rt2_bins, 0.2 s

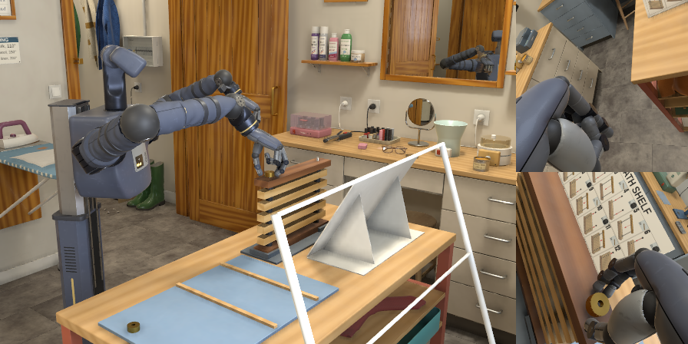R 568 -150 260, 0 -1 -100, 98 20 0, 33, tips 14 22 124, 23 71 125, 6 71 125, -10 40 66, -21 39 59. L 422 430 274, 3 0 -100, -100 3 -3, 0, tips 21 -44 80, 17 -47 124, 6 -44 74, -10 -40 66, -22 -39 60. Base. Camera 760 -1720 687, -14 96 -26, 99 14 0

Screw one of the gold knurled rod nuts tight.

0 128 128 128 128 129 199 167 128 128 128 128 128 128 128 128 128 128 128 128 128 128 128 128 128 128 128 128 128 255 128 128 128 128 128 128 128 128 128 128 128 128 128 128 128 128 128 128
